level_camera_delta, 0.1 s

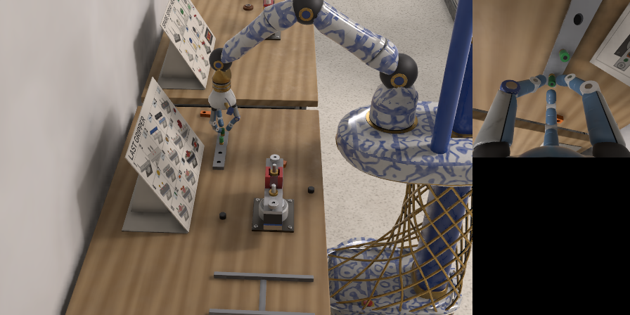R -65 1242 1842, 0 100 1, -98 0 21, 20, tips 0 -18 147, 15 9 147, -17 10 147. Base. Camera 2142, -1 60 80, 100 2 0

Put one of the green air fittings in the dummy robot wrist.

R500506500500500500490t500505500i495497500m505497500 B500500500
